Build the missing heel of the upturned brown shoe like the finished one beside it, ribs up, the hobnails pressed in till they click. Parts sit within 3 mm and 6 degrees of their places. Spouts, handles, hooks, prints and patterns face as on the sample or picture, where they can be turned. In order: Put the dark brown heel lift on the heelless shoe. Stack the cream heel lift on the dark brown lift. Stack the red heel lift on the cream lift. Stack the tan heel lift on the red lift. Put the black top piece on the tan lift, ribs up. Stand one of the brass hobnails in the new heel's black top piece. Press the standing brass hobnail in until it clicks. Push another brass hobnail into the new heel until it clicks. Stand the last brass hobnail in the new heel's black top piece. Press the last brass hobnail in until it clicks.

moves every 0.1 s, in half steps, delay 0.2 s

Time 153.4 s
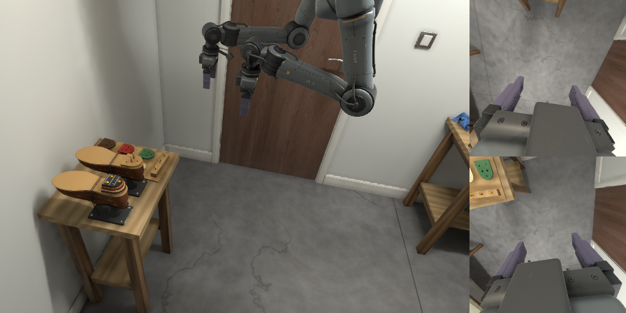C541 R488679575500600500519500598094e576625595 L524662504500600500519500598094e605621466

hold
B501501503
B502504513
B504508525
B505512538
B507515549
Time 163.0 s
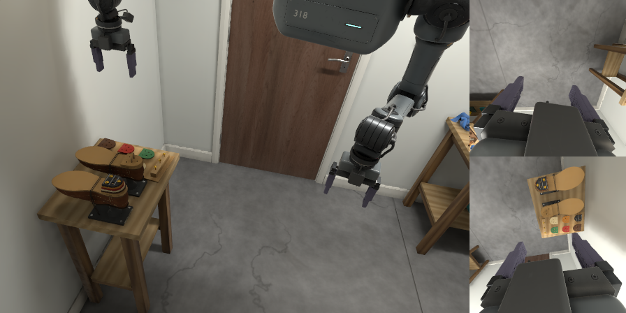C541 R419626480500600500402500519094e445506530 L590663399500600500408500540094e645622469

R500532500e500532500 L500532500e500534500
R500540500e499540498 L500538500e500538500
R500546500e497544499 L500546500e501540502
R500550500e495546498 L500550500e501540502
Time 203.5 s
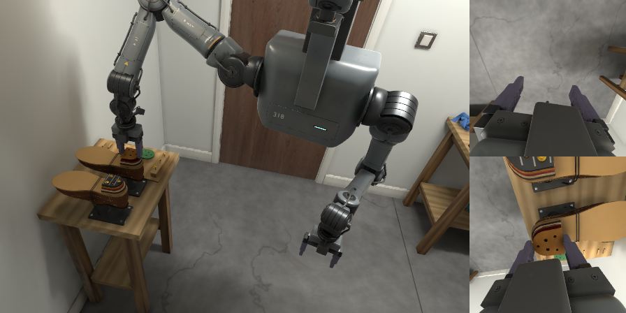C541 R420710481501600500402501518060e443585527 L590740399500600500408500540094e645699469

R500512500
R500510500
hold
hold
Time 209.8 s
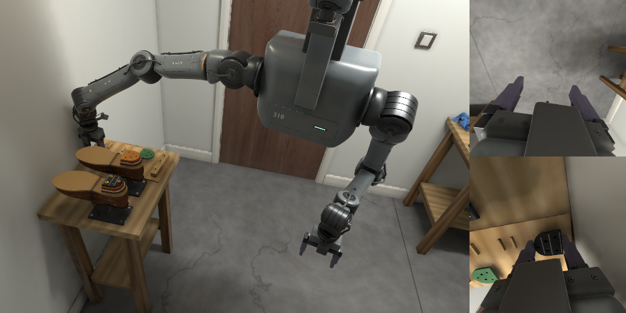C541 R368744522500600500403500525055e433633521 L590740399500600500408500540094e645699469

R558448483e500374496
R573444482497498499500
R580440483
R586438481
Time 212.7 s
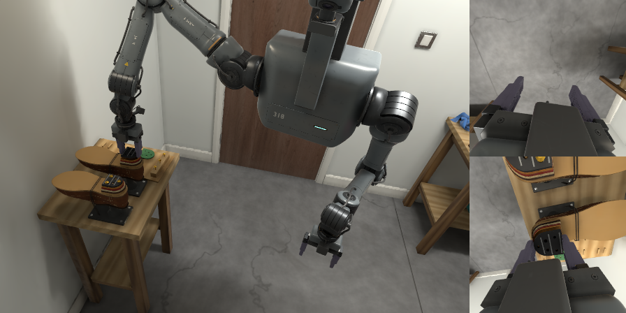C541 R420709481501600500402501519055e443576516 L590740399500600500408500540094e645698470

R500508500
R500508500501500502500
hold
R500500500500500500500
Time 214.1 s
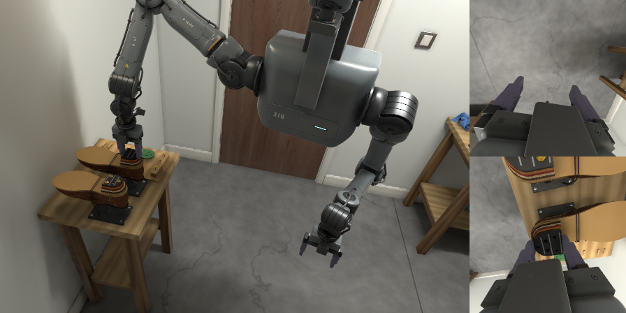C541 R420710481500600500402500519066e443577516 L590740399500600500408500540094e645698470

hold
R501494502
R502486505
R508484518
R522490538
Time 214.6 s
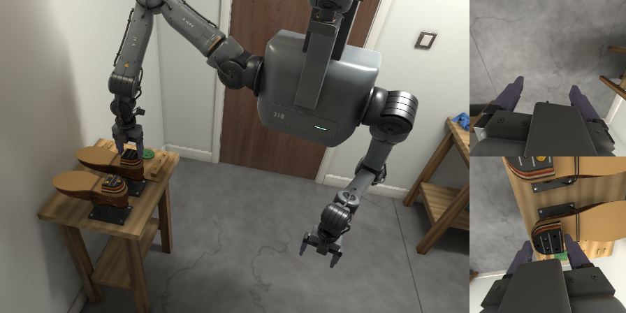C541 R420708482500600500402500519066e444575516 L590740399500600500408500540094e645698470

R535504559500500500460
R544520572500500500460
R545540574500500500460
R541562563
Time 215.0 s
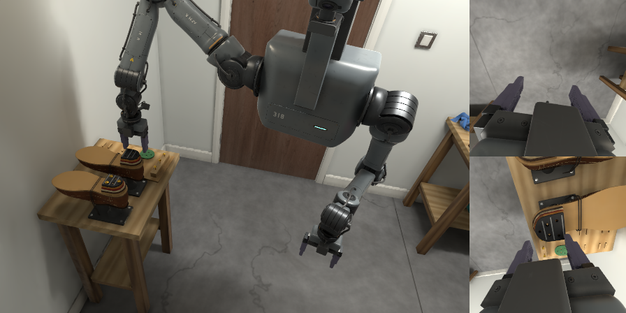C541 R426708491500600500402500519066e448571520 L590740399500600500408500540094e645698470

R534580546500500500466
R523590531
R515584518
R509568505
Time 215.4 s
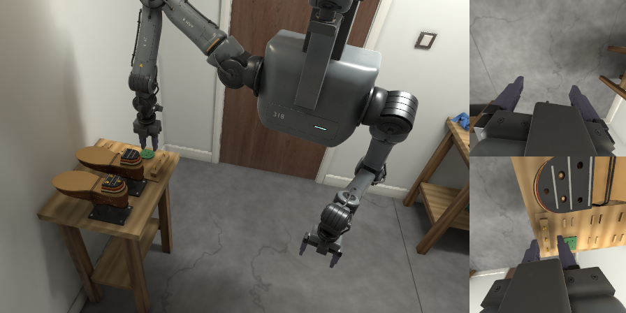C541 R434723503500600500402500519025e442583523 L590740399500600500408500539094e645698470

R504548498
R500530496
R501514497
R499506498500498500500
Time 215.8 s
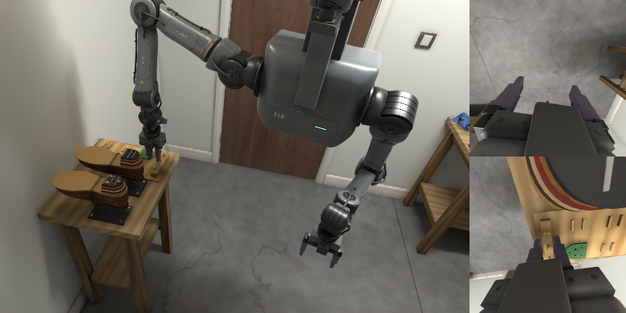C541 R436737504500600500402500519025e437594524 L590740399500600500408500540094e645698469

R500504500
R500502500
hold
hold
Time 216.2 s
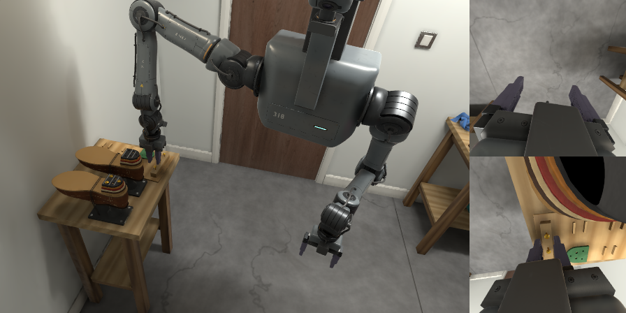C541 R436738504500600500402500518025e437595524 L590740399500600500408500540094e645698469

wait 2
R499506498
R501516497
R501524497
R499528498
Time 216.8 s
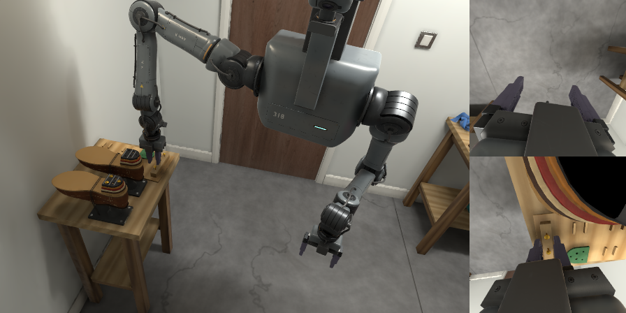C541 R436740504500600500402500518025e437597524 L590740399500600500408500540094e645698470

R499522498
R500514500500502500475
R500508500
hold
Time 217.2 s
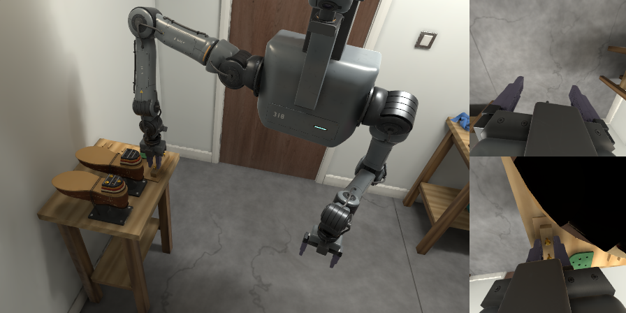C541 R436744504500600500402500518025e435602524 L590740399500600500408500540094e645698470

hold
R498500501
hold
hold
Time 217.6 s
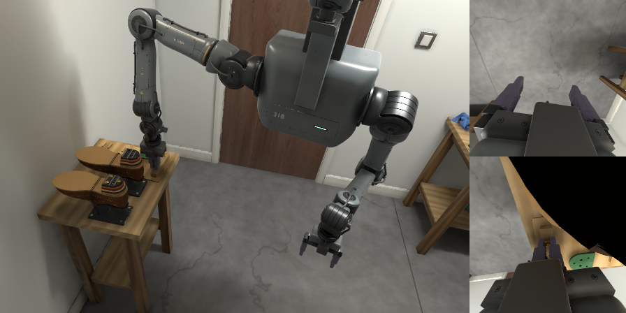C541 R436745504500600500402500519010e435602524 L590740399500600500408500540094e645698469

R498490501
R500478500
R500456500
R497436499
R491420495
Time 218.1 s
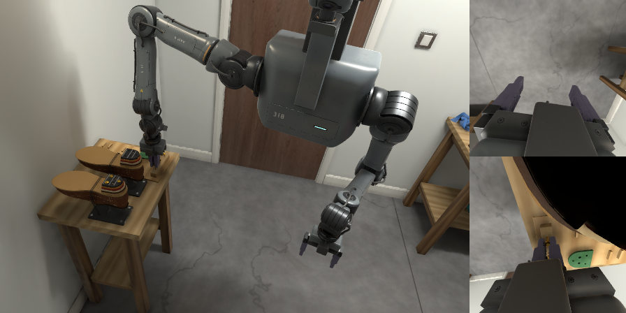C541 R436740504500600500402500519010e437597524 L590740399500600500408500540094e645698470

R482412490e532416488
R476408487
R474406486
R474404486
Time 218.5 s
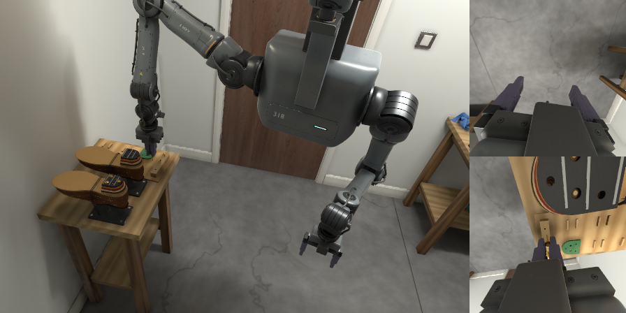C541 R433721502500600500402500519010e444579522 L590740399500600500408500540094e645698470

R473406484
R467418471
R462436456
R461464438
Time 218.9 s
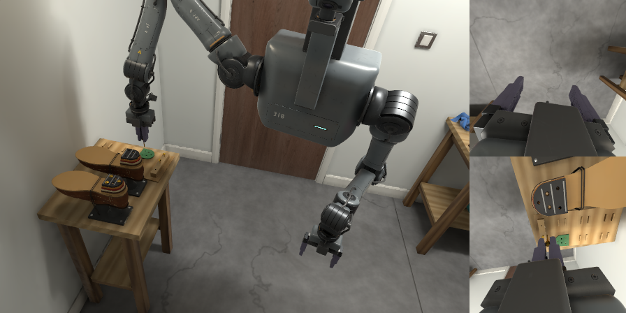C541 R425699496500600500402500519010e454564521 L590740399500600500408500540094e645698470

R462490431e477512469
R469502437
R474502448
R483502466
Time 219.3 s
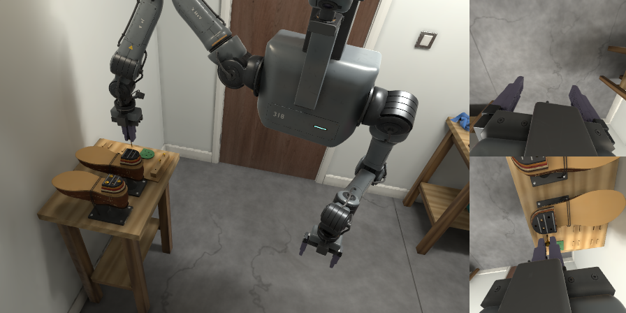C541 R418696484500600500402500518010e451565515 L590740399500600500408500540094e645698469

R489502481
R496502491
R498500496
hold
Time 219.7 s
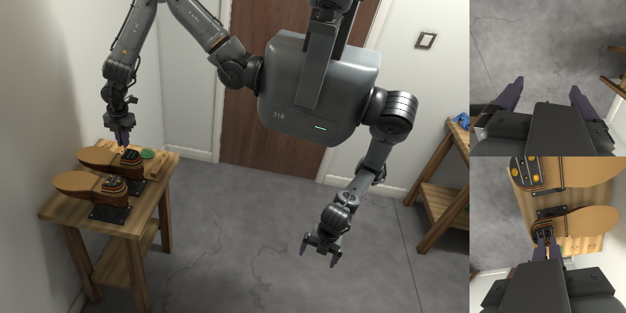C541 R416696479500600500402500519010e449567513 L590740399500600500408500540094e645698469

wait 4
R500502500
R500508500
R500510500
R500510500
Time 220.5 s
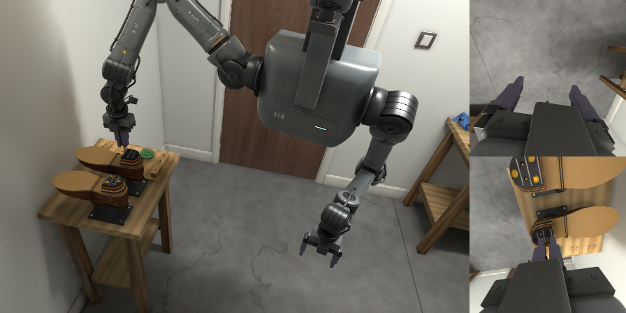C541 R415697479500600500402500519010e448568513 L590740399500600500408500540094e645698470

R500512500
R500512500
R500510500
R500510500
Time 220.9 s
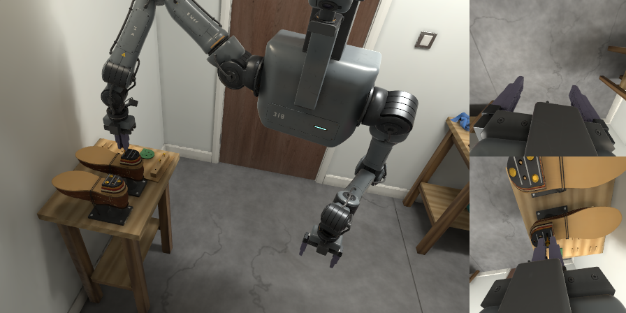C541 R415700479500600500402500519010e447569513 L590740399500600500408500540094e645698470

R500512500
R502512499
R502508499
hold
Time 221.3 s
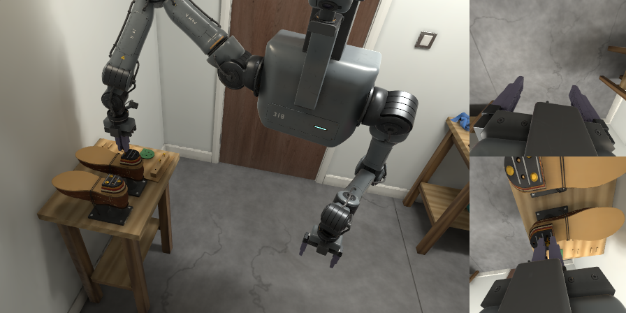C541 R416702479500600500402500519010e446571513 L590740399500600500408500540094e645698470

hold
hold
R500510500
R500518500501500502510
R500516500
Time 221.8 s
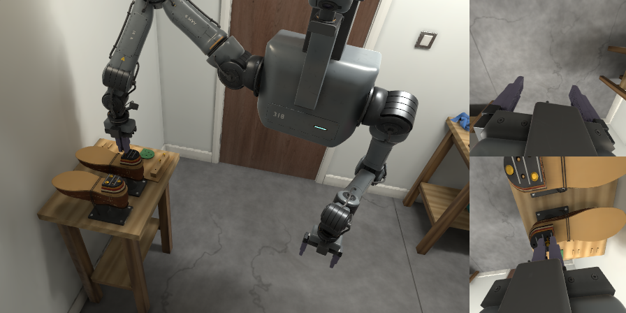C541 R415704479500600500402500519010e445572513 L590740399500600500408500540094e645698469

R500512500
hold
R500500500
R500490500
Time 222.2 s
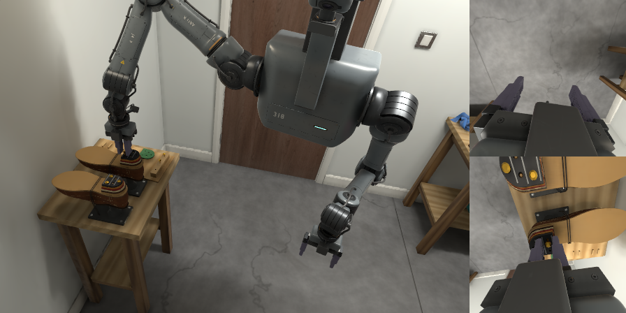C541 R416706478500600500402499519020e444574513 L590740399500600500408500540094e645698469

R499482498500498500480
R499486498
R502494499
hold
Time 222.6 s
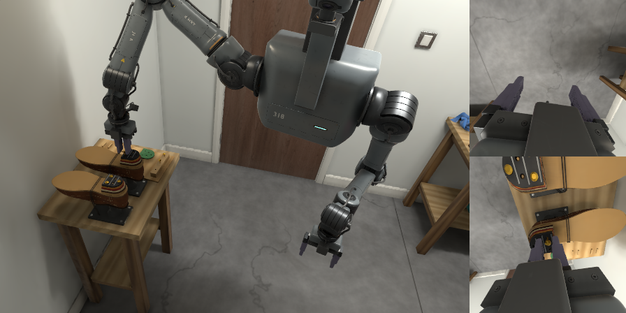C541 R415703478499600500402499518020e445572513 L590740399500600500408500540094e645698470

R500502500
R500508500
R500514500
R500518500
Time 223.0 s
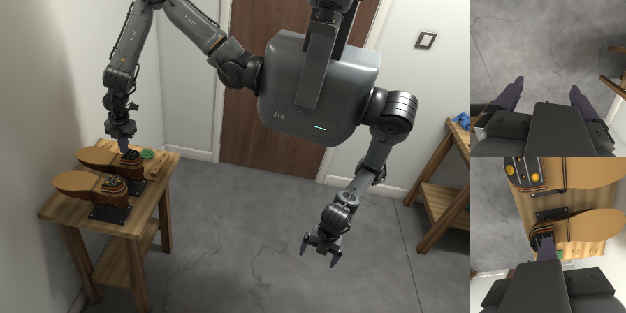C541 R416703478499600500402499518000e445572513 L590740399500600500408500540094e645698470

R503522501
R503526503e488514492
R502528504
R501528502
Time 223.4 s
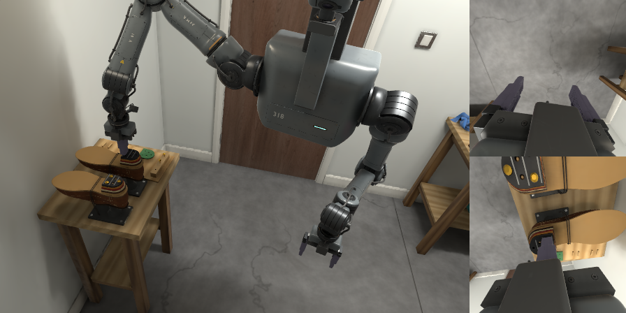C541 R415706478500600500402500518000e443574512 L590740399500600500408500540094e645698470

R501526502
R502520504
hold
hold
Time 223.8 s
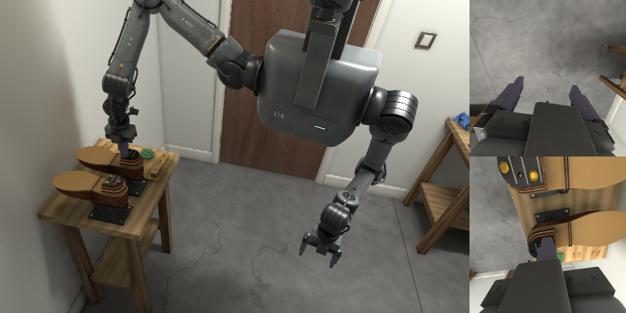C541 R415708478500600500402500518000e442575512 L590740399500600500408500540094e645698470

R502510504
R502502504
R503494507
R506488513500500500525
R518492529
